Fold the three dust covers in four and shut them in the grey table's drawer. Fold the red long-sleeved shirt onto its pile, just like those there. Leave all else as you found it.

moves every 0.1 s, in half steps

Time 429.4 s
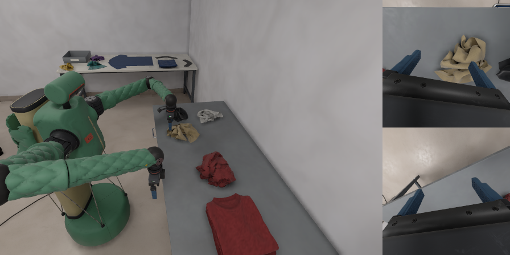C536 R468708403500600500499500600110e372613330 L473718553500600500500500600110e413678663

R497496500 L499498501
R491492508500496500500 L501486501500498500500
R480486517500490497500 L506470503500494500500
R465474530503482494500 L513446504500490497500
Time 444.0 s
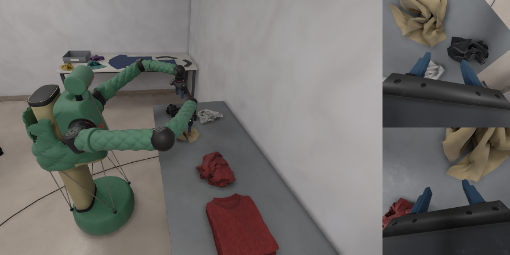C536 R510720547500600500513500599069e472648427 L486687612503600502444500583067e390651692

R505528510500500500491 L514596491499506501491
R505526510e511520523 L512594492499508501500e525542496
R506526508501500499491e511520523 L512594492499508501490e524540494
R506526508e511522523 L514594491500508500500
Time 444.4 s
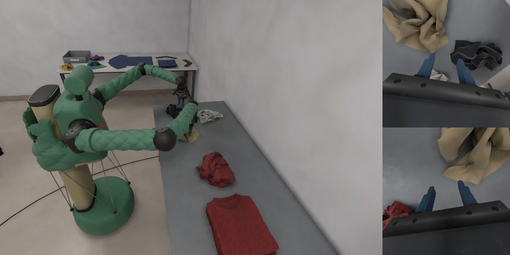C536 R512726550500600500513500599051e474651430 L489708611501600501448500585048e393659693

R506528508500500500491e513526525 L512594489500506500491
R506528511e513526525 L512594492499506501500
R505526510501500501496e513528525 L512592492499508501495
R503522508e510524519 L511578494
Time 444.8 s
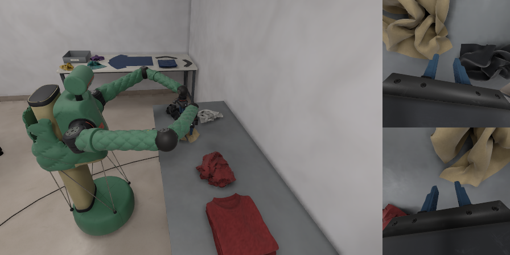C536 R513733552500600500513500599038e475654433 L492728610500600500452500588034e396667692

R503514503 L507550493500504500500
R500504500 L501524496
hold
L499498499
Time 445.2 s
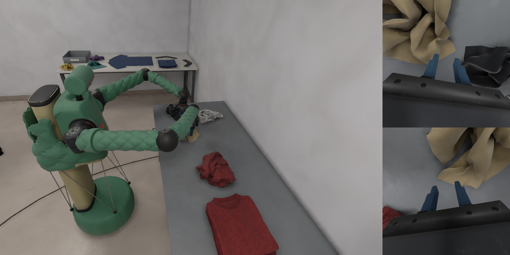C536 R514735553499600500513500599038e476655434 L493735609500600500454500589034e397671692

hold
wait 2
R500498497 L500496497
R500498497 L500496497
hold
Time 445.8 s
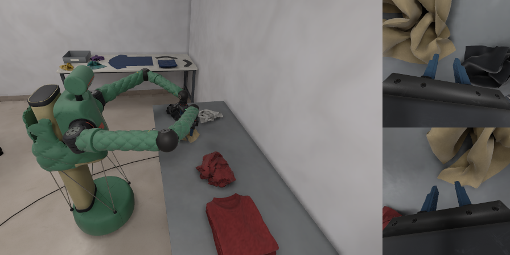C536 R514735553499600500513500599038e476655434 L494735609500600500454500589034e398671692

hold
R500512500501504499500 L499512499
R500528500501506499500 L499528499
R501548501500510500500 L499548499
R503558503500512500500 L499556499
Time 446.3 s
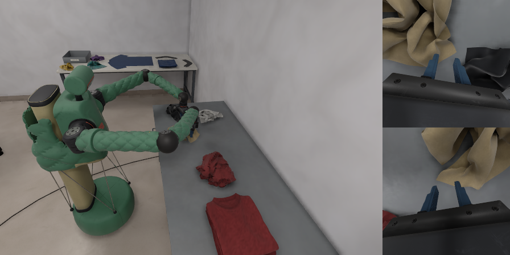C536 R514739553500600501516499599038e476658435 L494739609500600500454500589034e398673692

R501556501500512500500e511534523 L496554499
R500542500500508500500 L496542499
R497532500 L496532499
R496530499 L497530497
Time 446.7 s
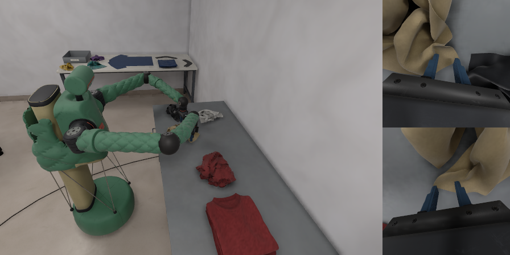C536 R515750554500600500523500597038e478663437 L493750610500600500454500589034e398678692

R499526499 L499524499e512512492
R500518497 L501518499
R499510499
L497502497
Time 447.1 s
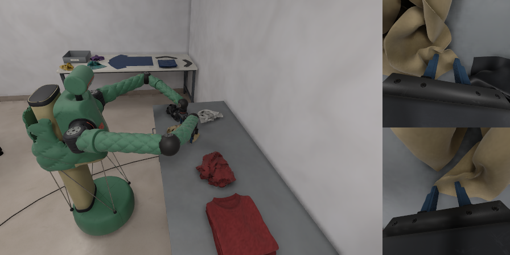C536 R515755554500600500523500597038e478665437 L493755610500600500454500589034e399679692

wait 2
L499502499
hold
R498504496500500500492 L499502499500500500493
hold
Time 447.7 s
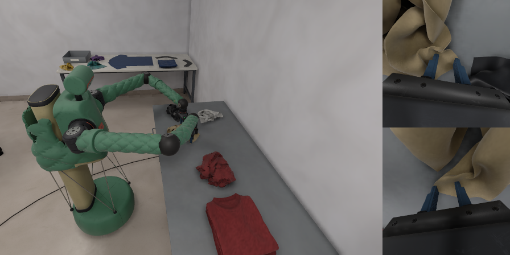C536 R515755554500600500522500597038e478665437 L493755610500600500454500589034e399679691

hold
hold
R499504499500500500492 L497502497500500500493
hold
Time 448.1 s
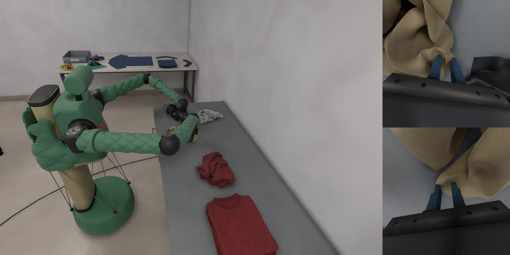C536 R515755554500600500522500597023e478665437 L493755610500600500454500589020e399679692

R499504499500500500492 L497502497500500500493
hold
R498504496501500501493 L499502499500500500495
hold
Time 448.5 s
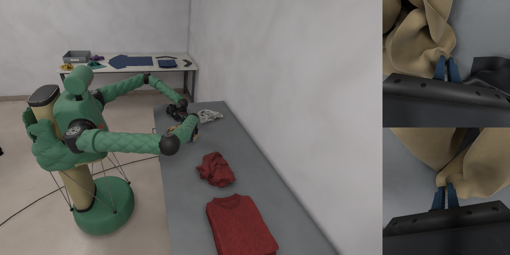C536 R515755554500600500522500597008e478665437 L493755610500600500454500589008e399679692

L497502497500500500497
hold
L497502497500500500506
hold
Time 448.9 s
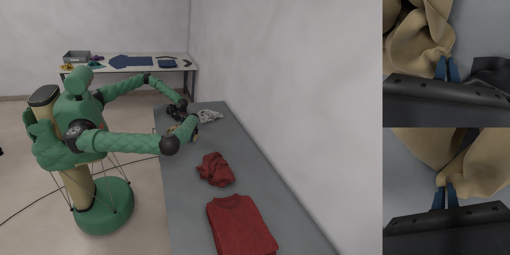C536 R515755554500600500522500597008e478665437 L493755610500600500454500589006e399679692

hold
hold
R499504499500500500495 L499502499501500501495
hold
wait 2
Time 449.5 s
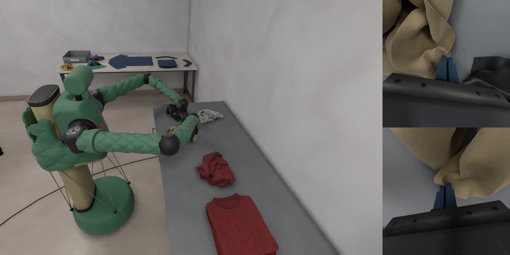C536 R515755554500600500522500597002e478665437 L493755610500600500454500589002e399679691

R497502497
R498492496 L497492497
R500480497 L497478497
R499458499e499486507 L497458497
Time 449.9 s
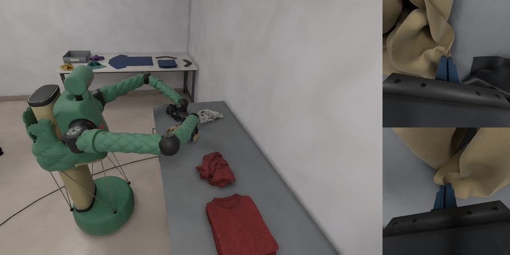C536 R515754554500600500522500597002e478664437 L493754610500600500454500589002e399679691

R496442499 L497440497
R497444497 L496444499
R497460497 L499458499
R499478499 L501478499
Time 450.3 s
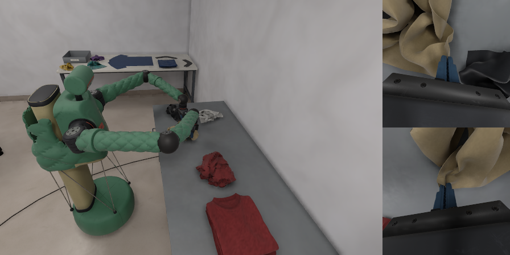C536 R515744554500600500522500597002e477659436 L493744610500600500454500589002e398675692

hold
hold
hold
hold
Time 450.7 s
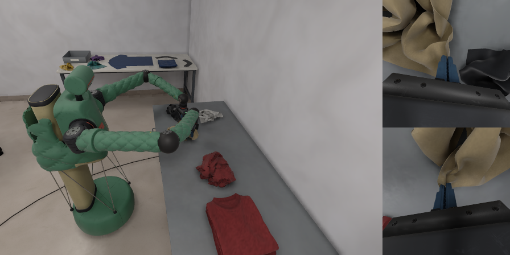C536 R515743554499600500522500597002e477659436 L493743610500600500454500589002e398674692

L497496497
L497496497
L497496497
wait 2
R494478489501494499500 L494478495500506500500
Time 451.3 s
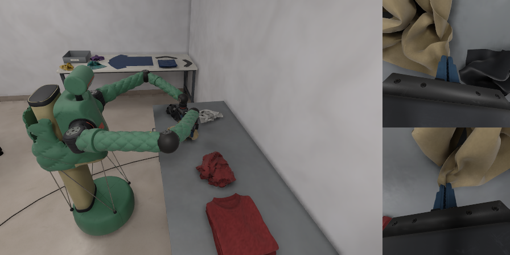C536 R515743554500600500522500597002e477659436 L493743610500600500454500589002e398674692

R489456479501486499500 L492456491500514500500
R484428467500476500500e489476474 L488426487500522500500e505474494
R478414459499470501500e486470471 L485410484500526500500e505466491
R476402457500466500500e482468466 L483398483500530500500e505462491
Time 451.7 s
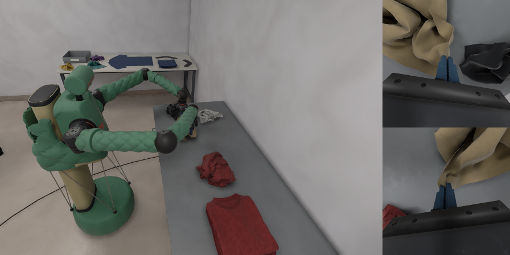C536 R512731548500600500508500600002e474653429 L491730608500600500466500594002e397669692

R475402456500464500500e482474463 L483400483500530500500e507468490
R476404457500464500500e482474466 L486400482500530500500e508468488
R478402456499464501500e481474467 L486400482500530500500e509468487
R478402456499466501500e481476467 L483400483500530500500e509466487
